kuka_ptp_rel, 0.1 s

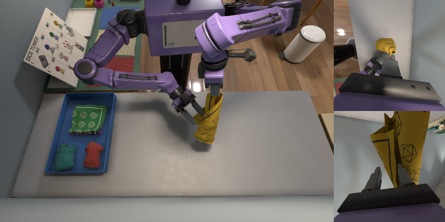R joints 81 44 80 129 -22 59 -105, 507 20 1056, 79 57 -21, -58 81 0, 46. L joints 126 13 87 74 53 143 78, 498 47 1257, 15 21 -97, 95 -29 9, 2. Torso joints 779. Base. Camera 783 -132 1757, -42 3 -91, 9 100 -1

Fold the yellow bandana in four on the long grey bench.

R: PTP_REL {A1 -0.14, A2 -0.98, A3 -0.15, A4 -0.53, A5 -0.78, A6 1.94, A7 -0.16}
L: GRIP(0.3)
